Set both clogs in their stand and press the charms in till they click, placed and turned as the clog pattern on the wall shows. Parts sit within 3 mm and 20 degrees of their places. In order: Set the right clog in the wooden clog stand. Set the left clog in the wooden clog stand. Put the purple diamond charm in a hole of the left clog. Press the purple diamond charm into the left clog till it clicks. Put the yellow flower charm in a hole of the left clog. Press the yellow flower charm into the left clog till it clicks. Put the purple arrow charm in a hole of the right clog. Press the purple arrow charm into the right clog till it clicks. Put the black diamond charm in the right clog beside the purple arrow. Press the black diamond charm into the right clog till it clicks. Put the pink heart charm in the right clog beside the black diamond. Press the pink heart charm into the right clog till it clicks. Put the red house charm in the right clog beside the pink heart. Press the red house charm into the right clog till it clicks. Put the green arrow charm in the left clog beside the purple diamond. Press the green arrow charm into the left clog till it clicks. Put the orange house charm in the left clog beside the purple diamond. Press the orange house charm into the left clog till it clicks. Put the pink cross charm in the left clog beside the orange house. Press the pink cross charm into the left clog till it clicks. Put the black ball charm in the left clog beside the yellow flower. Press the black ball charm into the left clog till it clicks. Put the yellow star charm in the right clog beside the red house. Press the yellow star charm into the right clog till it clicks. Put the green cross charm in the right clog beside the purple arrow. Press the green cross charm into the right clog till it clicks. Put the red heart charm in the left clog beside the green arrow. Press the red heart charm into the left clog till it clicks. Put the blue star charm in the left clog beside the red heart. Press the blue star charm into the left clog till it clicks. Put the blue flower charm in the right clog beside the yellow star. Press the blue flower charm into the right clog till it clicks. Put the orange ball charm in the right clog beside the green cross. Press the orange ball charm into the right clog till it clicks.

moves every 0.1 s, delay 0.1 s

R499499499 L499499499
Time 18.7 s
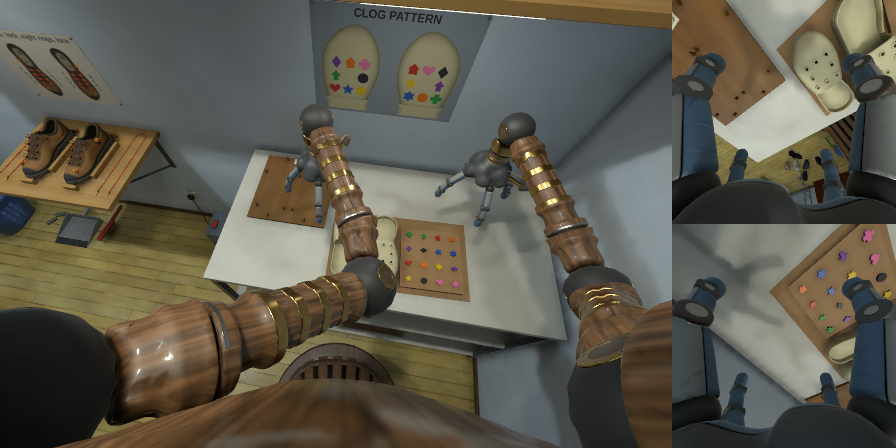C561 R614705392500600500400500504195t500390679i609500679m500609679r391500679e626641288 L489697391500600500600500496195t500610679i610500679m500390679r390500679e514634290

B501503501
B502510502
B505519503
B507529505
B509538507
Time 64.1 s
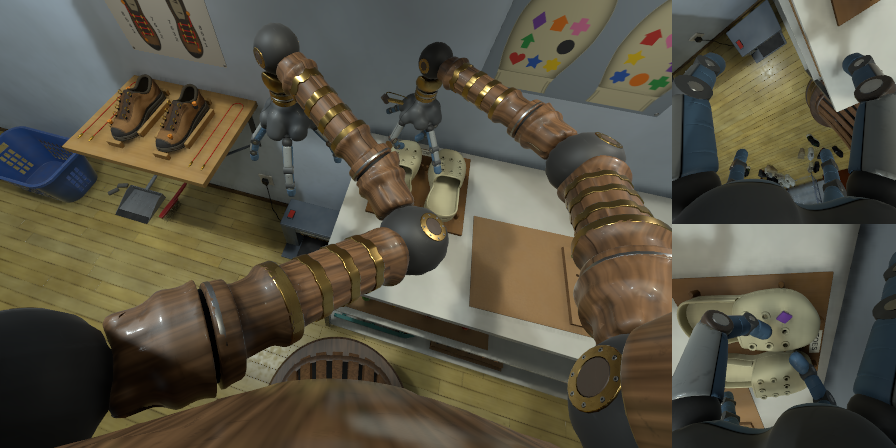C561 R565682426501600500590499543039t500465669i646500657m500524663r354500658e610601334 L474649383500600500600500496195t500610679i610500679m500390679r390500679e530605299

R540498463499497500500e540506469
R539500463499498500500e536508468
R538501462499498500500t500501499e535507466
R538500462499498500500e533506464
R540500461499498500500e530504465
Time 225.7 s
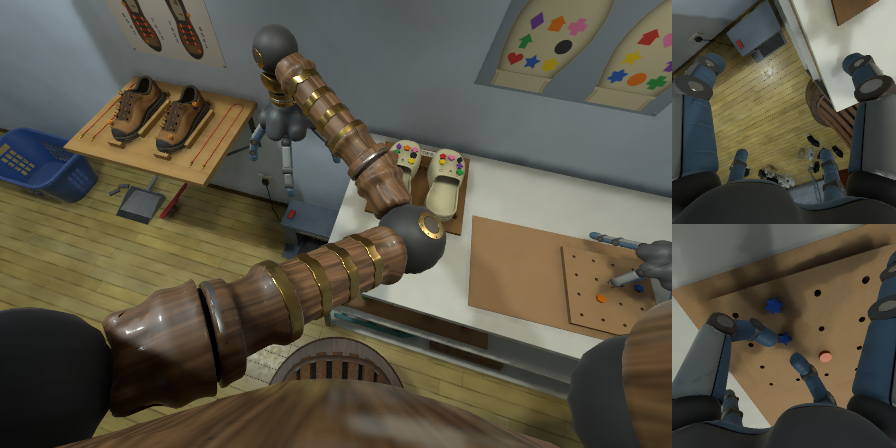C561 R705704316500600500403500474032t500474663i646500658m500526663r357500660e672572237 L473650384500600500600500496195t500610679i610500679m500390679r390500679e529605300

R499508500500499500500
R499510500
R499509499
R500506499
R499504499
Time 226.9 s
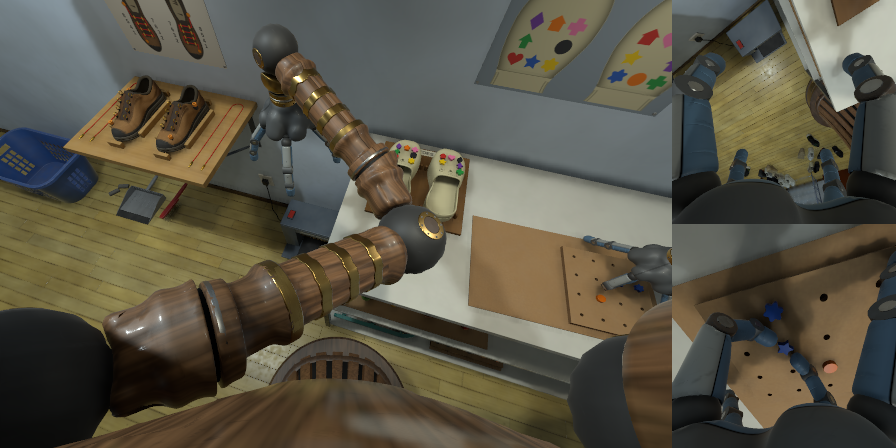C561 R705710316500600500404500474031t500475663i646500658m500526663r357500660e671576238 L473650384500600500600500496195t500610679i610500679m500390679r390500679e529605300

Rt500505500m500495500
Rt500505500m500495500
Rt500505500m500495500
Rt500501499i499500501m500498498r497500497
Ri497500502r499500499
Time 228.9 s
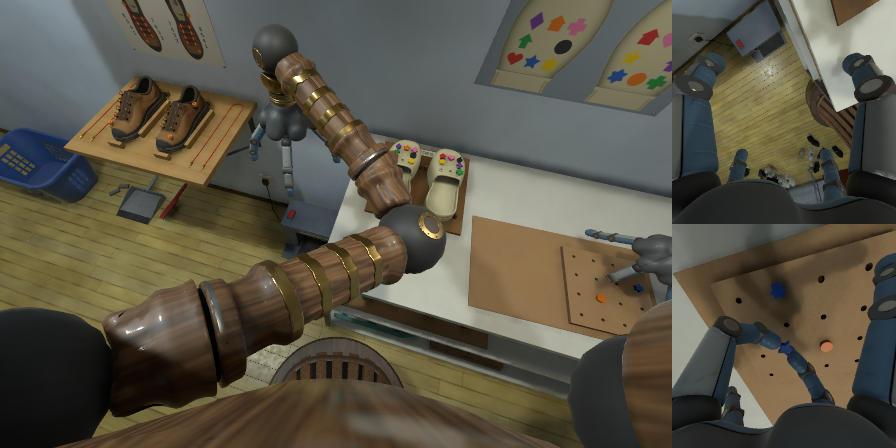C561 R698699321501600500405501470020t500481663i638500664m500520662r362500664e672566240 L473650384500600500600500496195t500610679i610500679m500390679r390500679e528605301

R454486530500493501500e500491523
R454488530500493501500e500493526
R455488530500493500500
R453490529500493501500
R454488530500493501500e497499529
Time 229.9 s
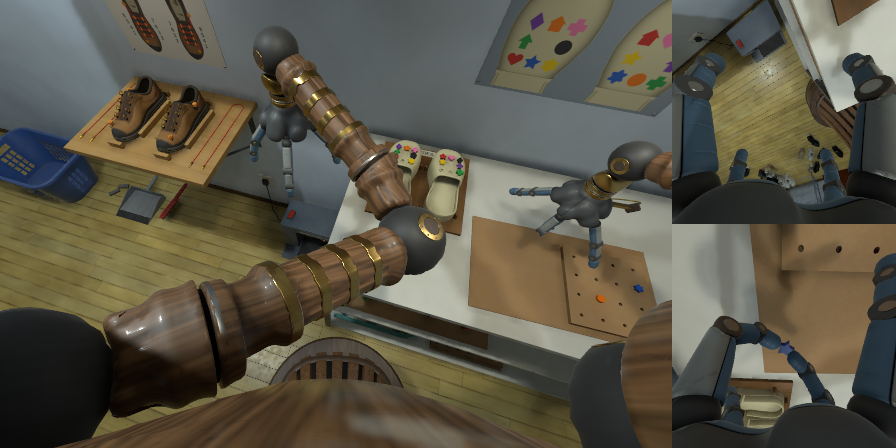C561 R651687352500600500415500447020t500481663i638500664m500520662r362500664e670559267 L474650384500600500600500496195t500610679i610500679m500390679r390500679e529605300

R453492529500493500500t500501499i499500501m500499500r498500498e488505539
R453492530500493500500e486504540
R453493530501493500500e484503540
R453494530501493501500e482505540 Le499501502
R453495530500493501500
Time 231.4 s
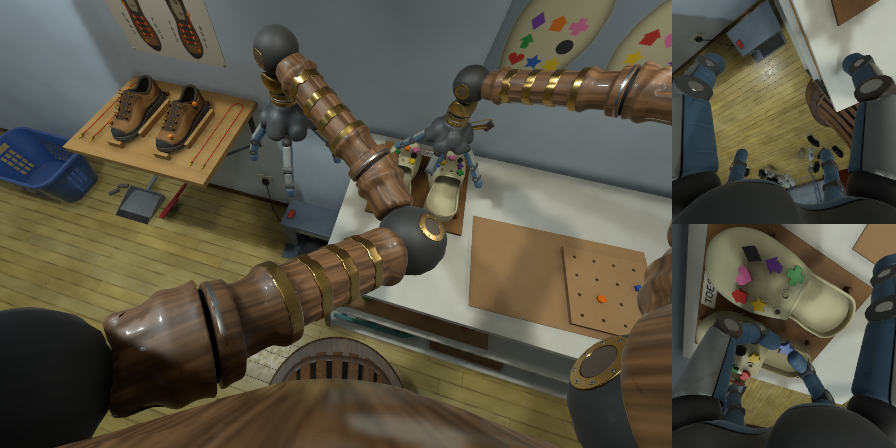C561 R577681403500600499443499418021t500481663i637500665m500521663r365500667e633566327 L474650383500600500600500496195t500610679i610500679m500390679r390500679e529605299

R458499526501493500500
R468502519501494500500
R480505512501495500500m500497498
R491504505
hold
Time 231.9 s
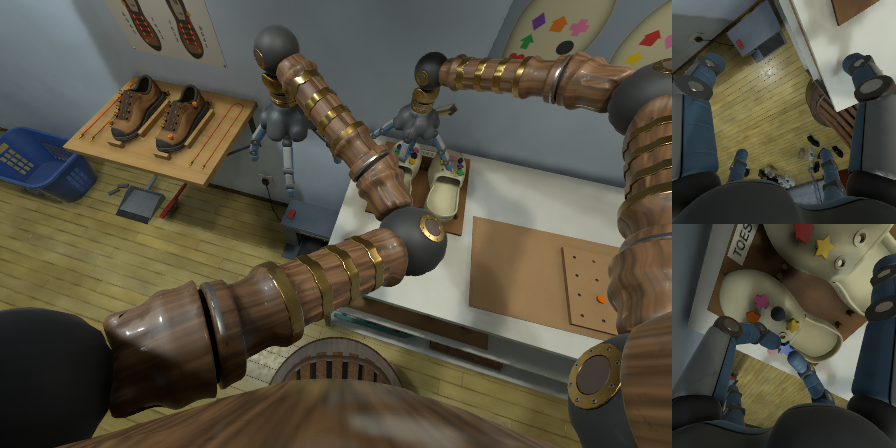C561 R558682416500600499454499411021t500481663i637500665m500521663r365500667e616572339 L474650383500600500600500496195t500610679i610500679m500390679r390500679e530605299

hold
hold
R499504498
R499509498501501500500e495506503
R499511498
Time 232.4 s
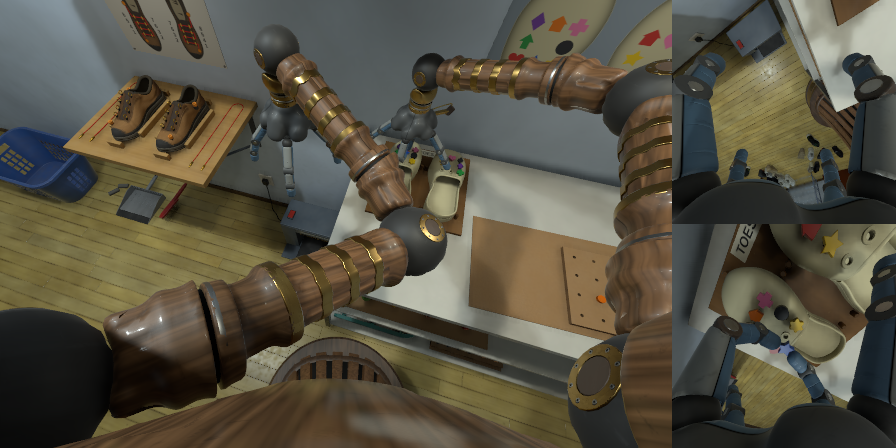C561 R557683416500600500454500411020t500480663i637500665m500520663r365500667e616573339 L474650383500600500600500496195t500610679i610500679m500390679r390500679e530605299

R499509498
R499506498
R499504499
R499503499500500499500
R499503499
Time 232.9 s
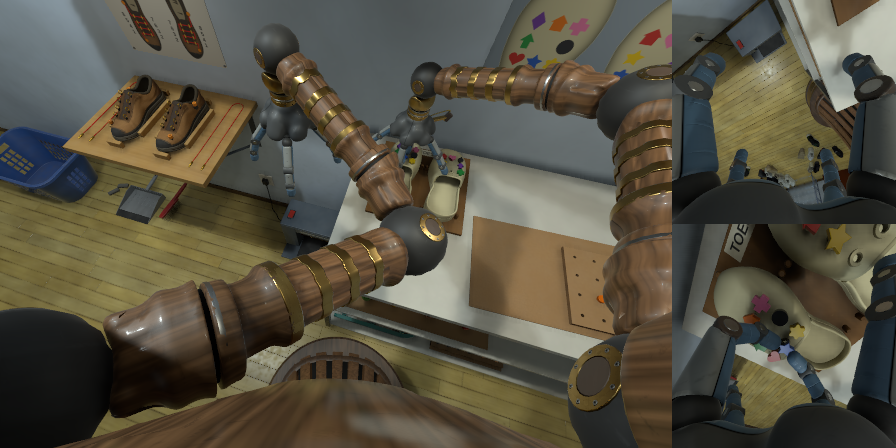C561 R557688416500600500453500412020t500480663i637500665m500520663r365500667e615575339 L474649383500600500600500496195t500610679i610500679m500390679r390500679e530605299

hold
hold
R500499499
hold
hold
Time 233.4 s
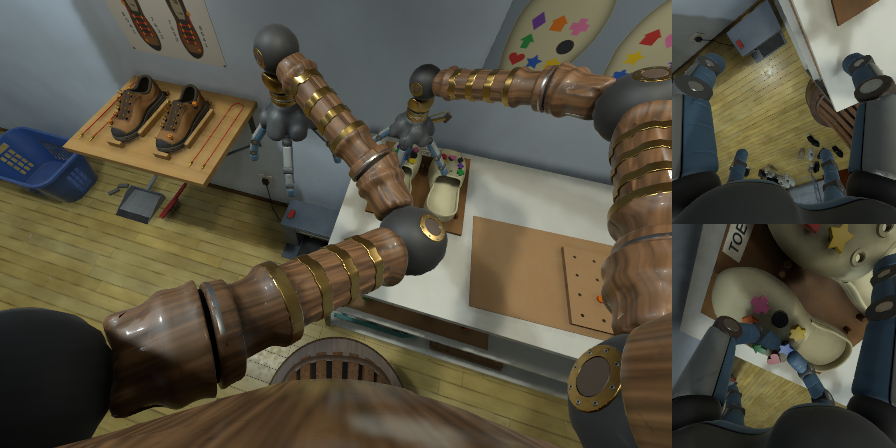C561 R557689416500600500453500412020t500480663i637500665m500520663r365500667e614575339 L474649383500600500600500496195t500610679i610500679m500390679r390500679e530605299

hold
Rm500499500r497500498
Rt500499500m500499500r499500500
Rm500501500
Rt500498500m500502500
Rt500498500m500503500
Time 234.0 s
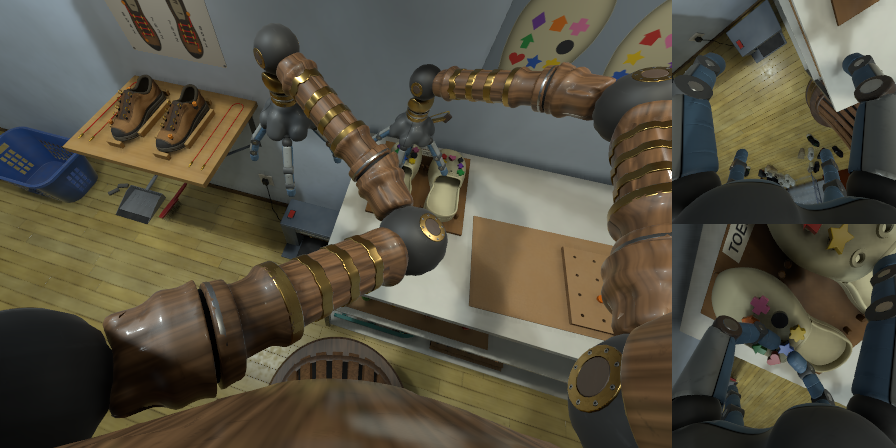C561 R558689416500600500453500412022t500480663i637500665m500521663r364500666e614575339 L474649383500600500600500496195t500610679i610500679m500390679r390500679e530605299

Rt500497500
Ri503500498r496500497
Ri506500495r493500494
R498496499i507500494r494500495
R498492499r495500495
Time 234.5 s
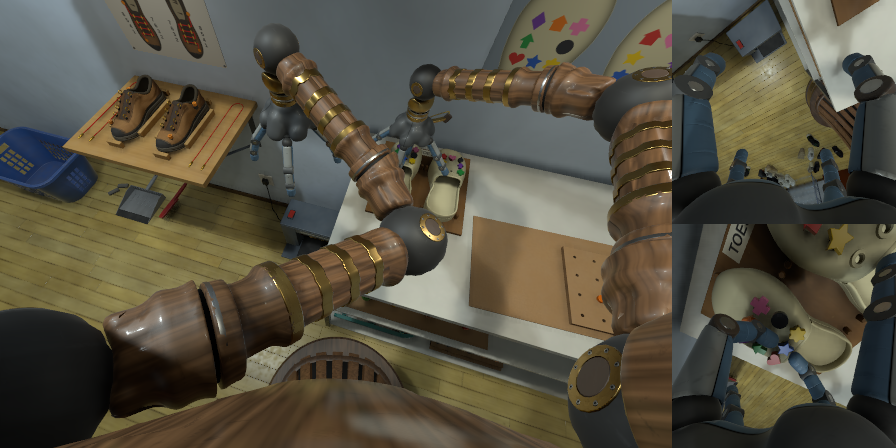C561 R558689416500600500453500412028t500476663i641500662m500524663r362500665e614575339 L474649383500600500600500496195t500610679i610500679m500390679r390500679e530605299

R501490501i505500496r492500493
R504492507r491500492
R505497510i505500496r493500494
R504500508r495500496
R502503505r496500496
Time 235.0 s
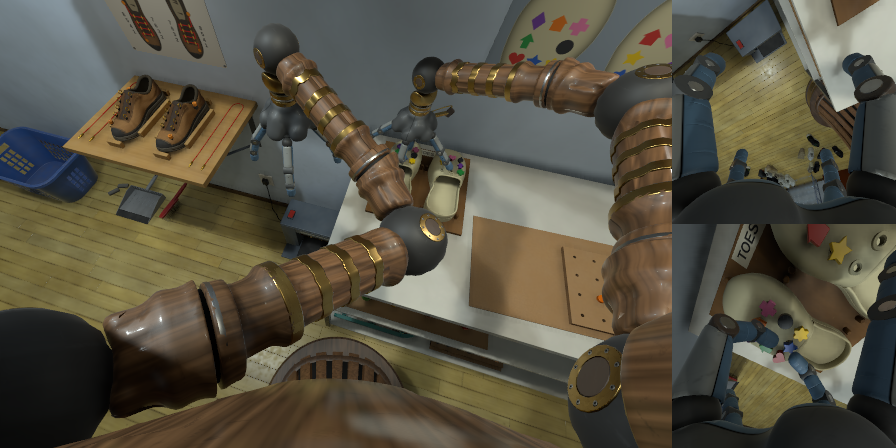C561 R559686419500600500453500412028t500476663i645500659m500524663r357500660e614575340 L474649383500600500600500496195t500610679i610500679m500390679r390500679e530605299

R499505501r498500498e493505503
R498507497i502500498r499500499e494505503
R498509496e495507502
R498510497m500502502
R499510498m500505505
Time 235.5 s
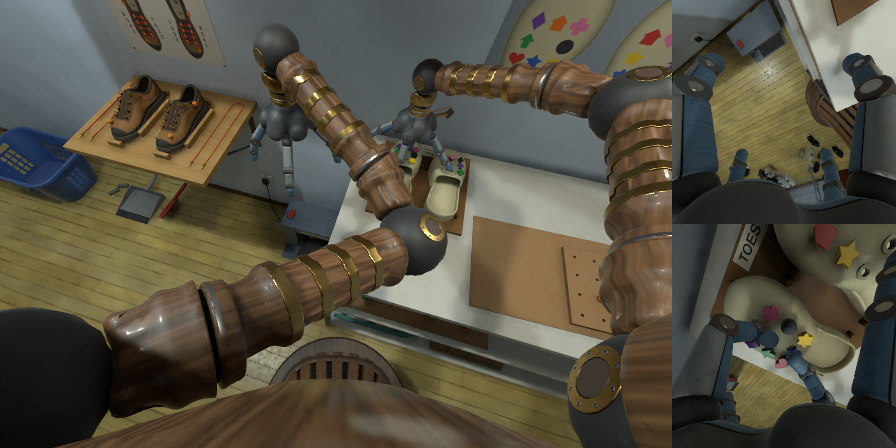C561 R559688420500600500453500412024t500476663i644500659m500520659r354500658e613576341 L474649383500600500600500496195t500610679i610500679m500390679r390500679e530605299

hold
Rm499508508
Rm499509510
Rm499510511
Rm499511512
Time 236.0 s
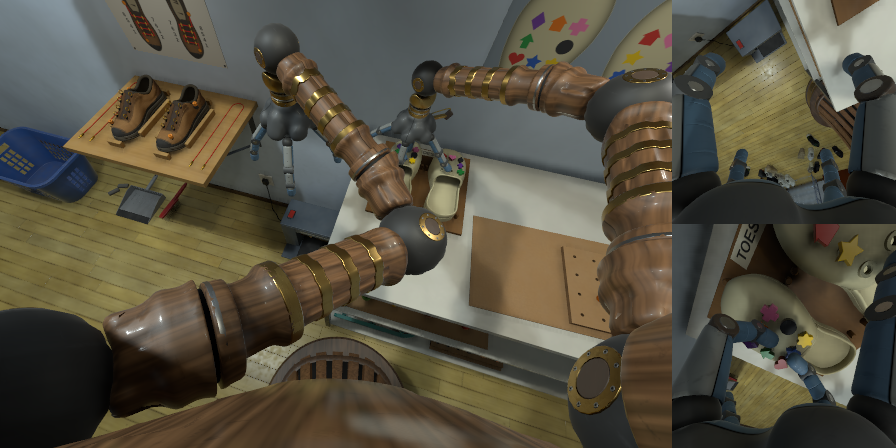C561 R559689420500600500453500412024t500476663i644500659m501520657r354500658e613576341 L474649384500600500600500496195t500610679i610500679m500390679r390500679e530605300

R500502498t500497500m498515512
R500493498m498516512
R503485495500501500500t500498500m499517511
R510477490500502500500m500514508e514486494
R521477483501504500500m500502500e523483489
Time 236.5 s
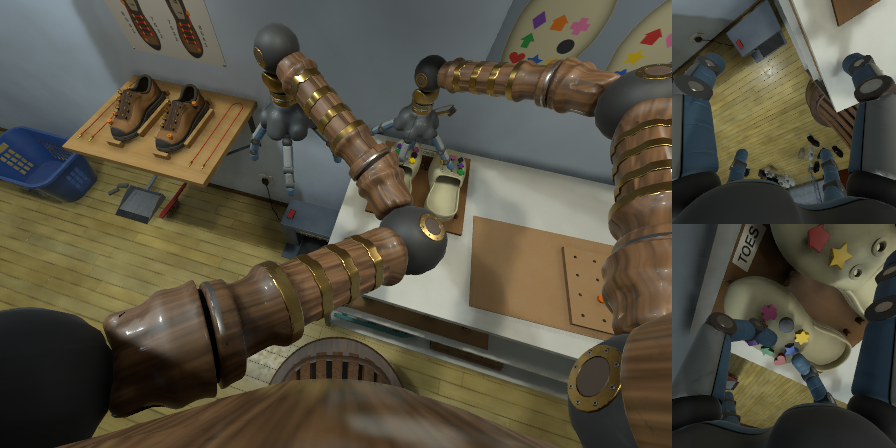C561 R561685418500600499452499412041t500474663i644500659m499534669r354500658e614574339 L474649383500600500600500496195t500610679i610500679m500390679r390500679e530605299

R533485475501506500500m501493494e532486481
R541493470500506500500m501490493e536491475
R544498469499506500500e535495474
R544502469499506500500e532498474
R543503469499506500500e531499472
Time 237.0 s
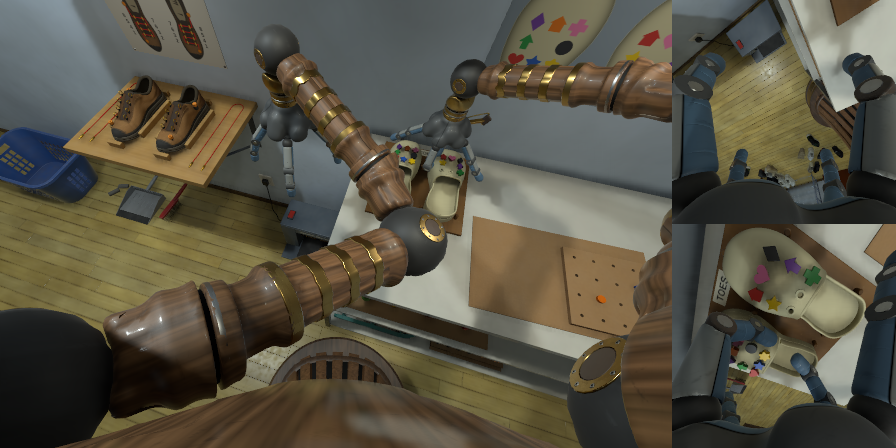C561 R581680405500600501443500418034t500474663i644500659m500527664r354500658e633565328 L474649383500600500600500496195t500610679i610500679m500390679r390500679e530604299

R543499470500507500500e530496470
R543502468499507500500e528499469
R544501469499506500500e526498469
R543502469500506500500e524497469
R543502469500506500500
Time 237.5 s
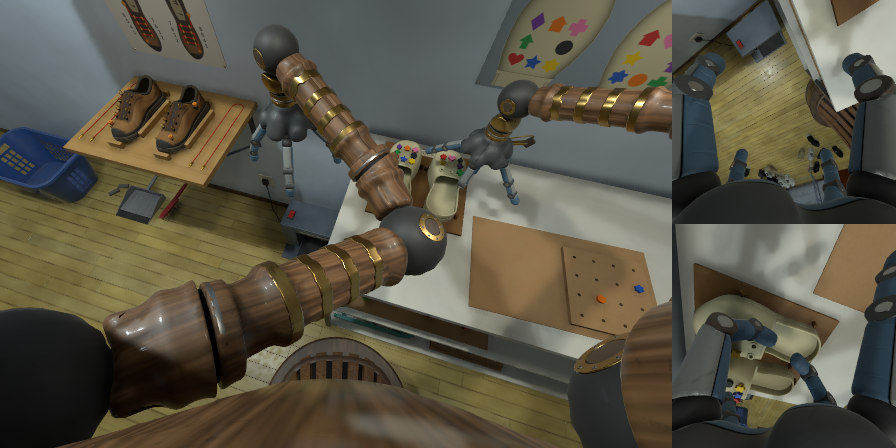C561 R605681389500600500434500425033t500474663i644500659m500527663r354500658e650562310 L474649383500600500600500496195t500610679i610500679m500390679r390500679e529605299

R544500470499506499500
R543502469499507500500e519500467
R542503469500507500500e517497467
R543504469500506500500
R543505469499506500500
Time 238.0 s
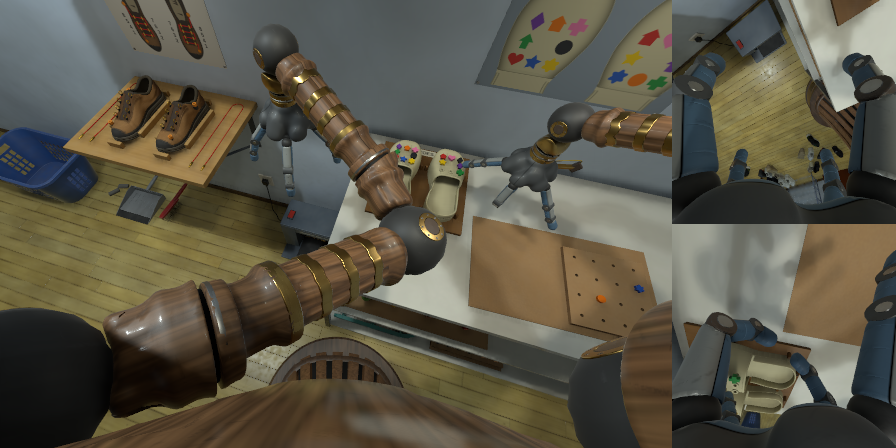C561 R631683370500600500424500435033t500474663i644500659m500527663r354500658e664560286 L474649384500600500600500496195t500610679i610500679m500390679r390500679e529605300

R543504470500506499500e512502469
R543506469500506499500e510500470
R543507469500507500500e509502470
R543508469500507500500
R543506470500506499500
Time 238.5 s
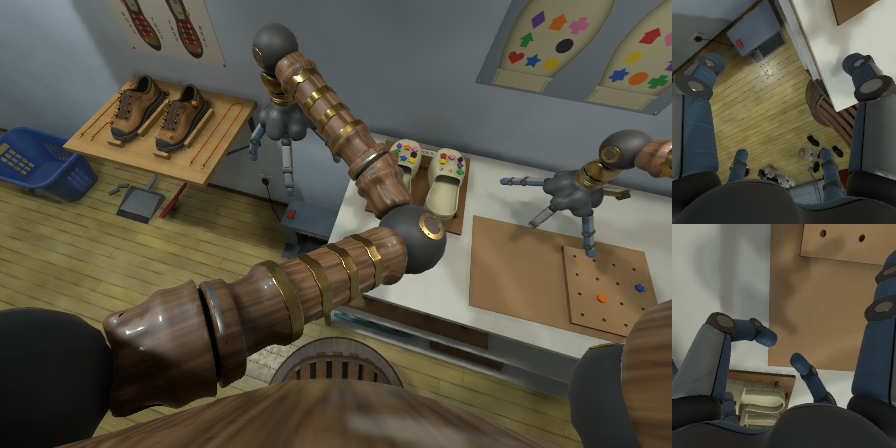C561 R653687356500600500417500444033t500474663i644500659m500527663r354500658e669560270 L474649384500600500600500496195t500610679i610500679m500390679r390500679e529605300

R542508469500506499500e506508473
R542508470500506500500e504506475
R543508469500507500500e504506477
R543508469500507499500
R543507470500506499500
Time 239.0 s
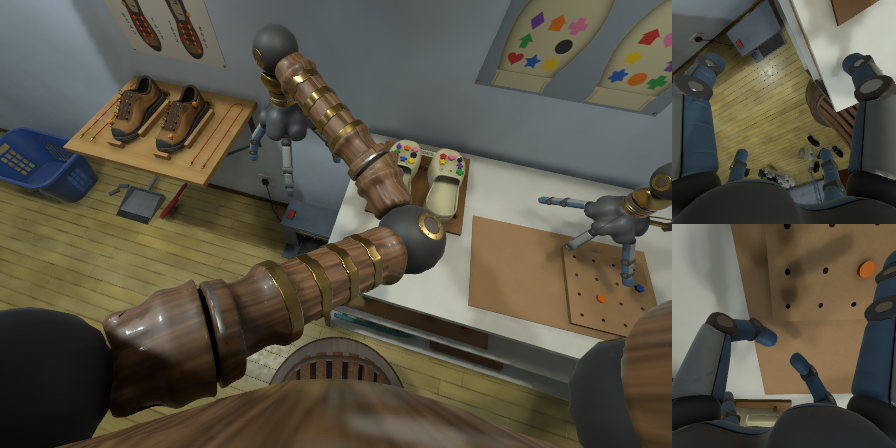C561 R677692340500600500411500454033t500474663i644500659m500527663r354500658e672562254 L474649384500600500600500496195t500610679i610500679m500390679r390500679e529605300

R543507470500506500500e501510482
R542508469500506500500
R542508469500507499500
R542508469500507499500
R542508471500506499500e499513491
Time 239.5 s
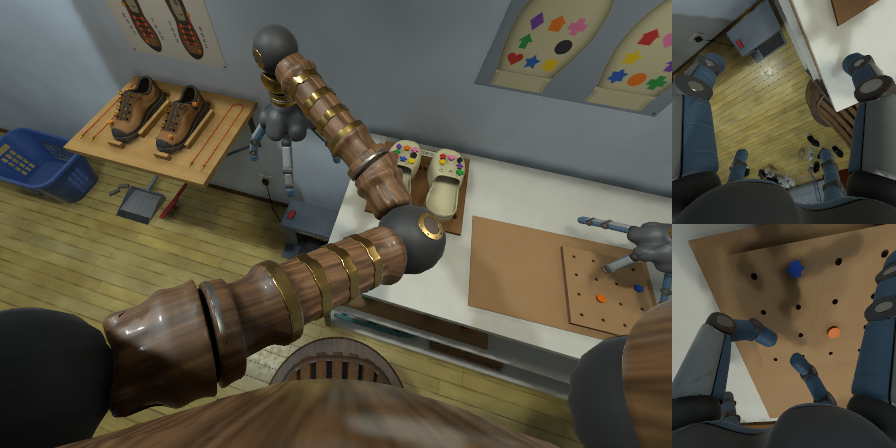C561 R700697323500600500406500465033t500474663i644500659m500527663r354500658e672567242 L473650384500600500600500496195t500610679i610500679m500390679r390500679e529605300

R540510472500506499500
R532510477500506499500
R520511484500505499500
R510508492500503499500
hold
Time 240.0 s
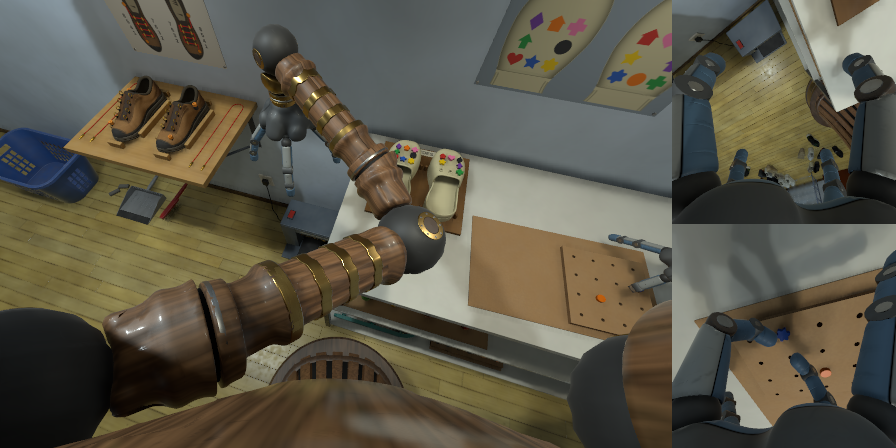C561 R718704312499600500403499475033t500474663i644500659m500527663r354500658e671576237 L473650384500600500600500496195t500610679i610500679m500390679r390500679e528605301

R499499499
hold
hold
R500504500
R501509500
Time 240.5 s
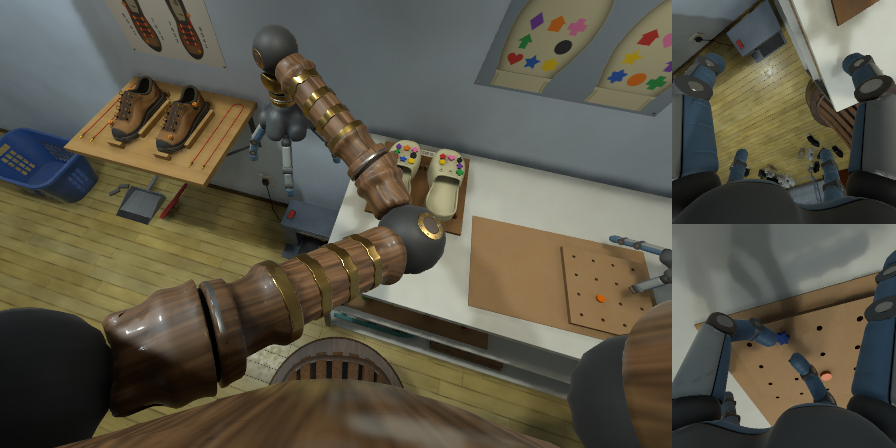C561 R718704312500600500403500475033t500474663i644500659m500527663r354500658e671576236 L473650384500600500600500496195t500610679i610500679m500390679r390500679e529605301

R500511500
R499510500e499509509
R499507499
R499504499500499499500
hold
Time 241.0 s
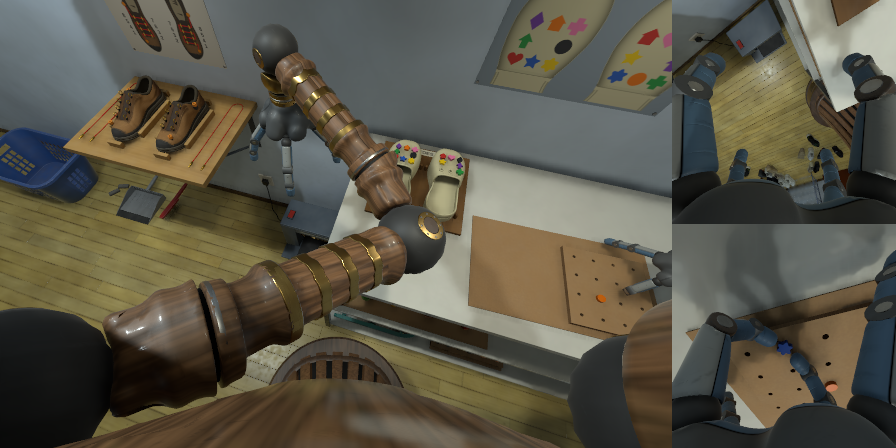C561 R719709312500600500403500475033t500474663i644500659m500527663r354500658e671579239 L473650384500600500600500496195t500610679i610500679m500390679r390500679e528605300

R498499499500500500500
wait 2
Rt500503500i502500498m500497500
Rt500505500m500495500
Rt500505500m500495500
Rt500505500m500495500
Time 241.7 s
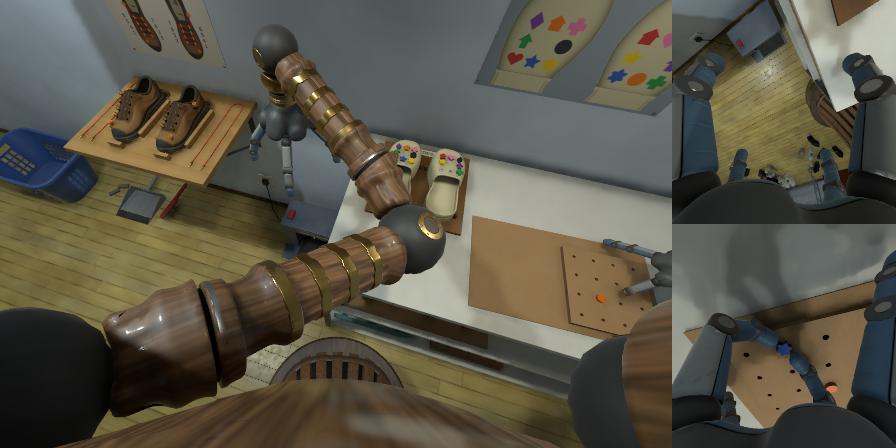C561 R718710312500600500403500474028t500476663i643500660m500524663r354500658e671580239 L473650384500600500600500496195t500610679i610500679m500390679r390500679e529605300

Rt500505500m500495500
Rt500505500m500495500
Rt500501499i502500498m500498498r502500501
Ri500500499m500498497r504500504
Ri499500500r506500505
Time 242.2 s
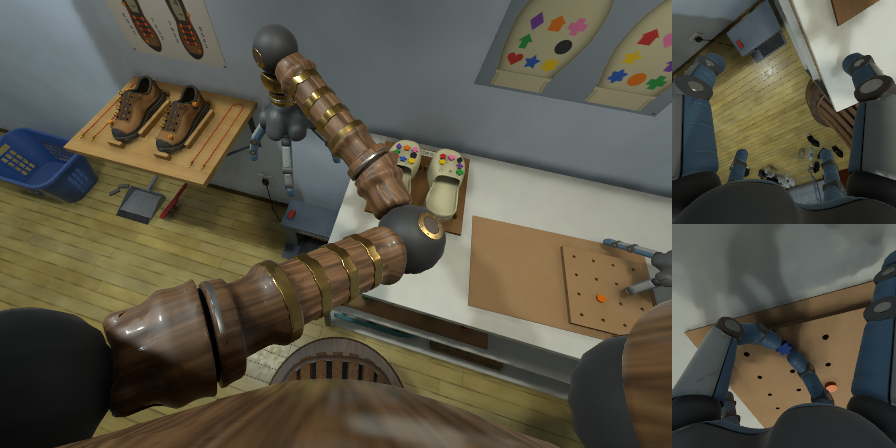C561 R718710312500600500403500474020t500481664i643500660m500520664r355500658e671580239 L473650384500600500600500496195t500610679i610500679m500390679r390500679e529605301

R499495500r506500505
R499490499i502500499m500498499r504500503
R499486499r503500502
R497484500
R488479506
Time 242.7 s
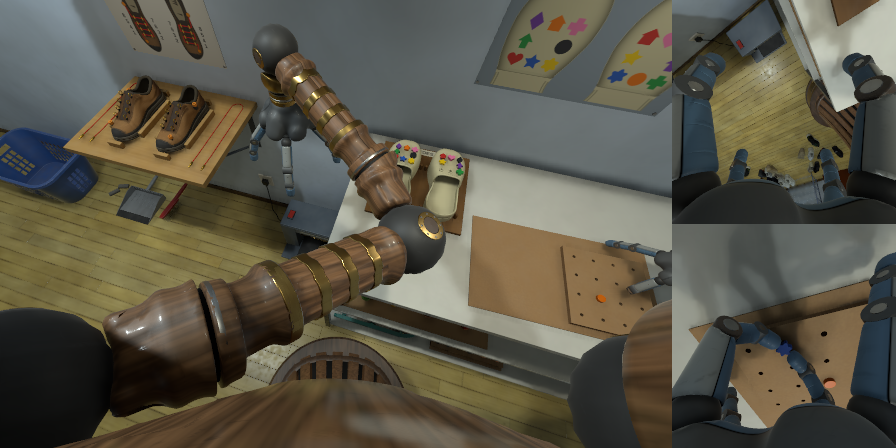C561 R718707312500600500403500474021t500480663i639500663m500520663r362500664e671578238 L473650384500600500600500496195t500610679i610500679m500390679r390500679e528605300

R478475514i499500501r501500501e502482504
R468477522e502480511
R461482528e501484515
R456486530t500501499i500500499e501490520
R456489530e500491521
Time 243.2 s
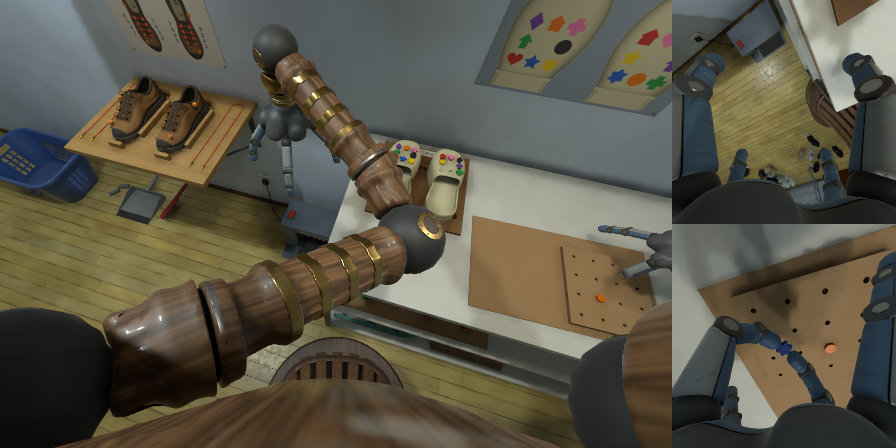C561 R706696321501600500403501475021t500480663i640500663m500520663r363500665e672567240 L473650384500600500600500496195t500610679i610500679m500390679r390500679e529605301

R457490530e500493524
R455490530500501501500e499496525 Le501499500
R455489530e499496526
R457488530e498497528
R455491530e497501528
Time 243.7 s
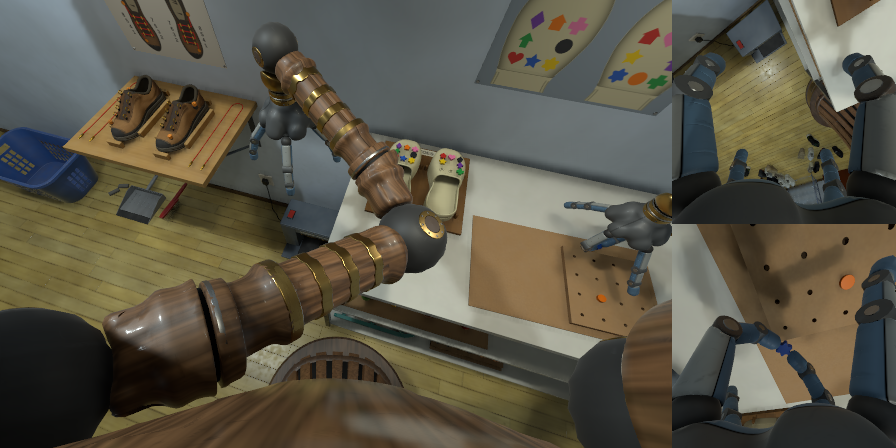C561 R682691338501600500403501476021t500480663i635500667m500520663r363500665e672561251 L474649384500600500600500496195t500610679i610500679m500390679r390500679e529605300

R456490531e495499531 Le501499500
R456490530e494497534
R456490530
R456490530
R455491530500501501500e490502536
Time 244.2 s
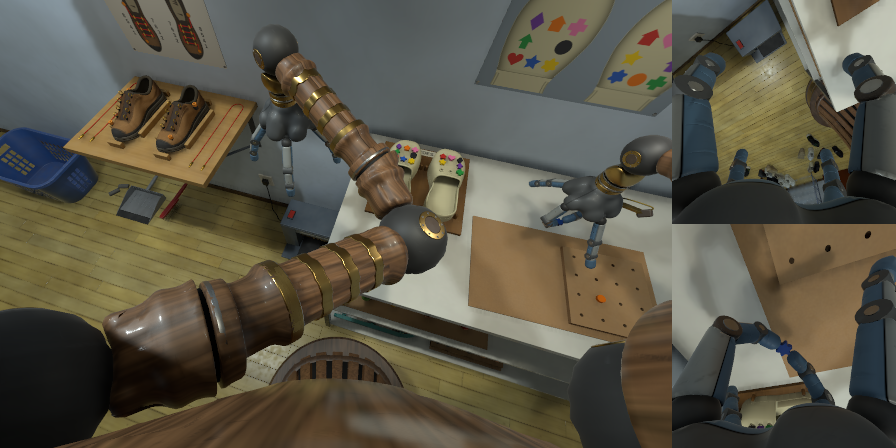C561 R659686355500600500403500476021t500480663i635500667m500520663r363500665e669559267 L474650384500600500600500496195t500610679i610500679m500390679r390500679e529605300

R456491530
R456492530
R456494530
R455496531501500500500e483504539
R455497531
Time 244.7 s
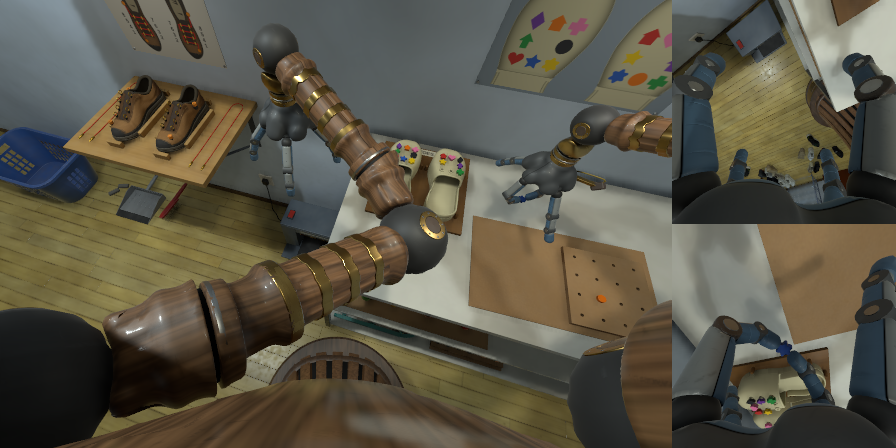C561 R635682372500600500403500477021t500480663i635500667m500520663r363500665e664560286 L474649384500600500600500496195t500610679i610500679m500390679r390500679e529604300

R455497530
R455497530e477509539
R456497531e474506540
R455497530501501500500
R456497530
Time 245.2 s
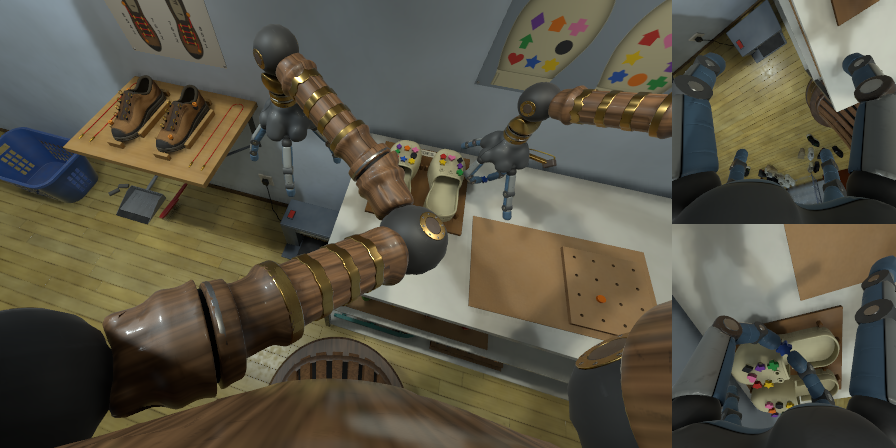C561 R611681390500600500403500477021t500480663i635500667m500520663r363500665e652562307 L474650384500600500600500496195t500610679i610500679m500390679r390500679e529605299

R458498529
R460499527e469511534
R470502519e474509527
R481504511e484508515
R492503504
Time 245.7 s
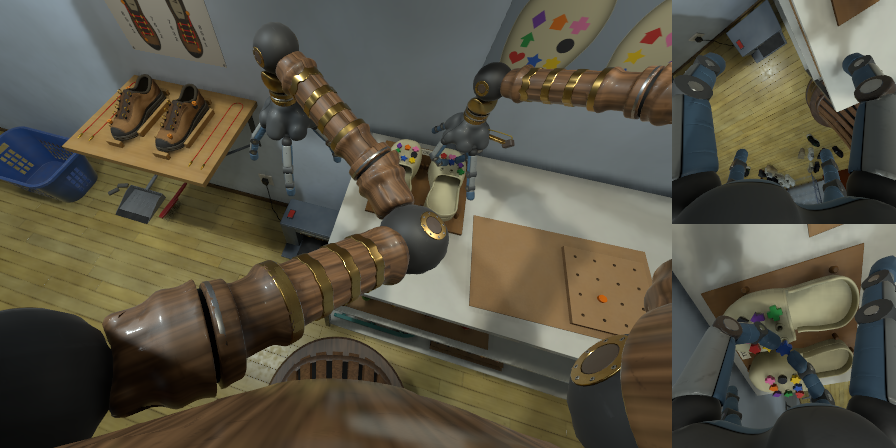C561 R590681404500600500403500478021t500480663i635500667m500520663r363500665e638565323 L474649383500600500600500496195t500610679i610500679m500390679r390500679e530604299

hold
hold
hold
R498504498
R498509498
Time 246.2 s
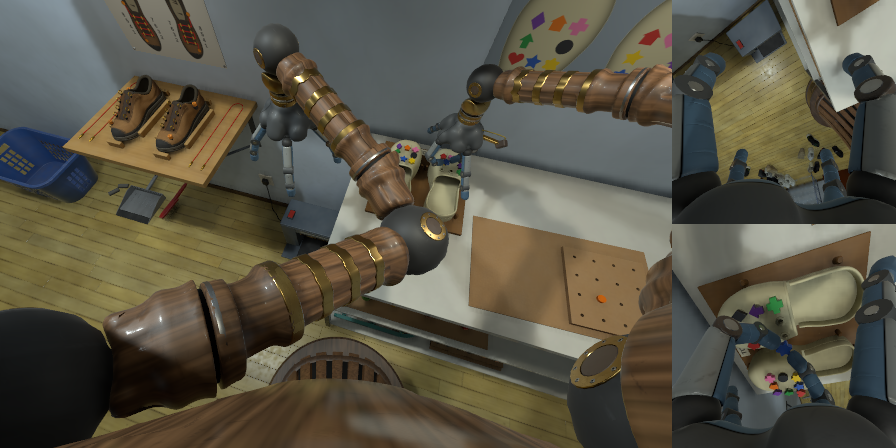C561 R588683406500600500403500478021t500480663i635500667m500520663r363500665e637567324 L474649383500600500600500496195t500610679i610500679m500390679r390500679e530605299

R498511498
R499510499
R499507499
R499504499
R499503499
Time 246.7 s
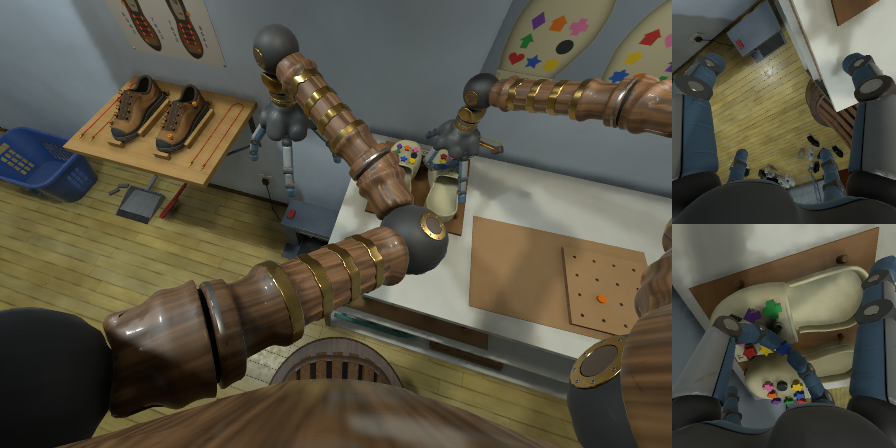C561 R588688406500600500403500478021t500480663i635500667m500520663r363500665e636571324 L474649383500600500600500496195t500610679i610500679m500390679r390500679e530604299

R499503498
hold
R499499499
hold
hold
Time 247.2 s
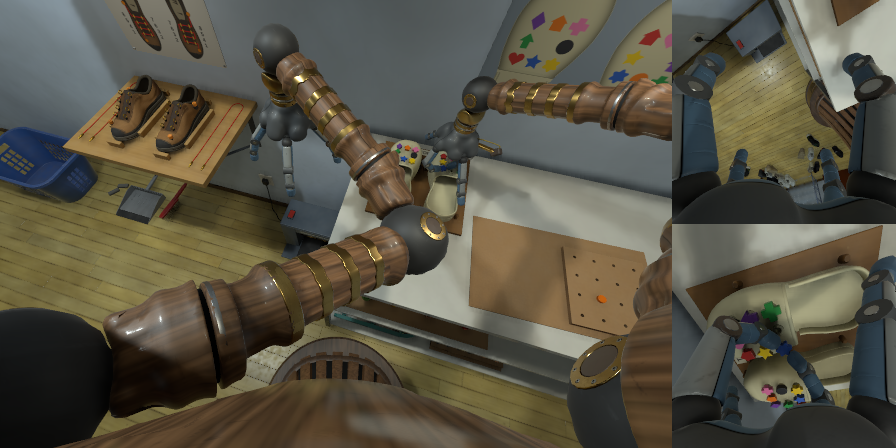C561 R588690405500600501403500478021t500480663i635500667m500520663r363500665e636572324 L474649383500600500600500496195t500610679i610500679m500390679r390500679e530605299

R499499499i503500498m500499500
Rt500501500i501500500m500499500
Rt500499500m500501500
Rt500498500m500502500
Rt500497500m500503500
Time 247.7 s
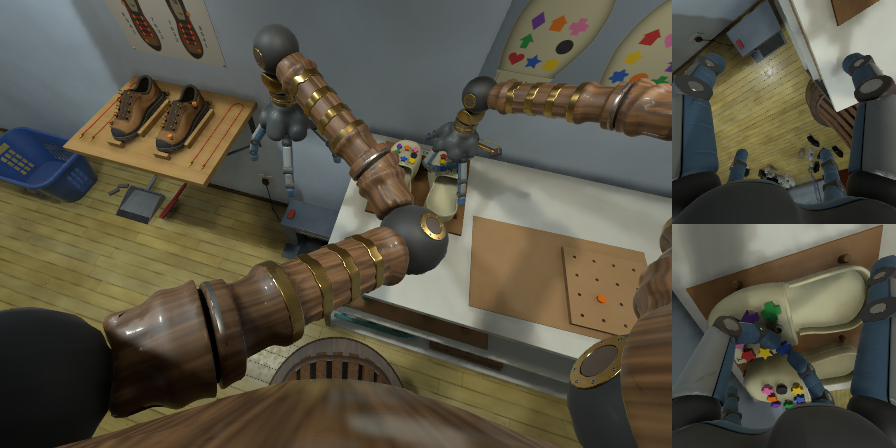C561 R588690405500600501403500478021t500480663i635500667m500521663r363500665e636572324 L474649383500600500600500496195t500610679i610500679m500390679r390500679e530605299

Rt500497500
Ri502500498r497500498
Ri507500495r494500495
R499496499i508500493r493500494
R499491499i508500494r494500495
R503490500i505500496
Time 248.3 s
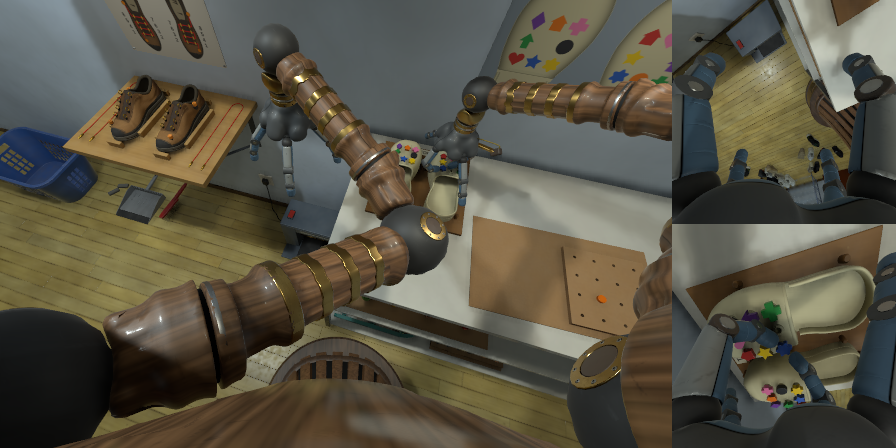C561 R588689405500600501403500478028t500476663i641500662m500524663r359500661e636572324 L474649383500600500600500496195t500610679i610500679m500390679r390500679e530604299

R509493502r498500498e498498503
R511497502499500500500i501500499
R510499502r499500499
R506502501
R501506500i502500498
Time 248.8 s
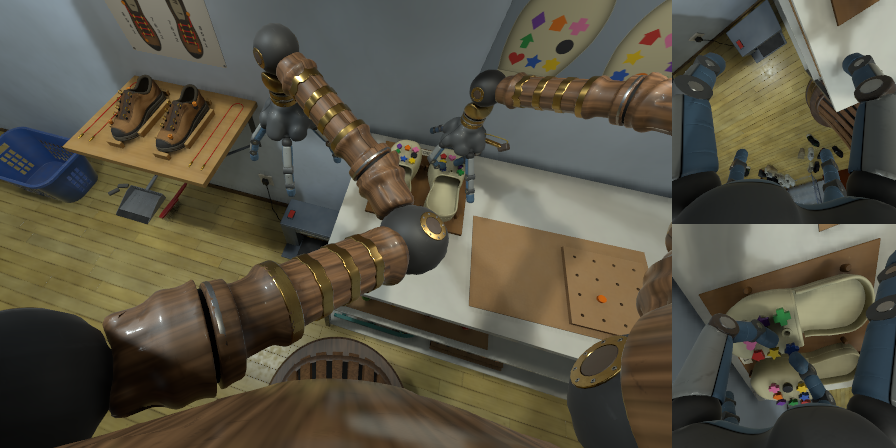C561 R593687407500600500403500478028t500476663i644500659m500524663r355500658e637570324 L474649383500600500600500496195t500610679i610500679m500390679r390500679e530604299

R497508499
R497509498
R498510498m499503503
R499510499m499505505
R500509499m499507507
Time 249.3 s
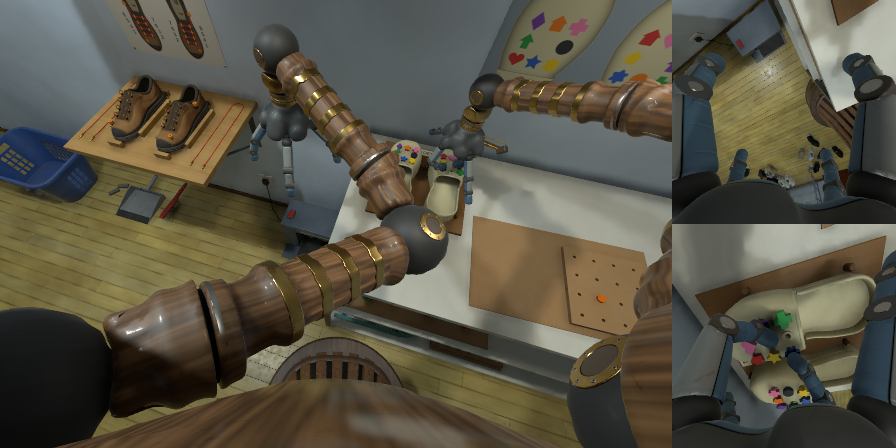C561 R593690407499600500403499478023t500477663i643500660m500519657r354500657e637573325 L474649384500600500600500496195t500610679i610500679m500390679r390500679e530605300

Rm499508509
Rt500499501m499509510
Rm499511511
Rm499512512
R500503498t500497501m498515513
R500494498m498516513
R502485495500501499500m498517513e503488498
